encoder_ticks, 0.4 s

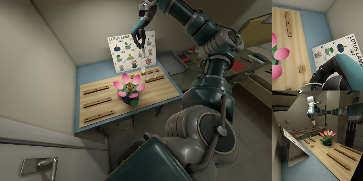R joints 99 73 -78 91 94 -91 -8, 501 -387 338, -25 -15 -96, 86 42 -29, 0, tips 14 40 124, 24 51 125, 6 52 125, -10 42 56, -22 42 51. Torso joints 736. Base. Head -37 55. Camera 110 -50 626, 45 -34 -82, -61 -79 0
3180,2879,1164,3082,3120,1009,1956,0,14,40,124,24,51,125,6,52,125,-10,42,56,-22,42,51,736,0,0,2048,1622,2676

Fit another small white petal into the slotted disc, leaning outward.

3197,2851,1148,3245,3229,1042,1881,0,16,52,119,22,45,123,6,49,122,-11,42,57,-22,42,51,733,0,0,2048,1624,2675
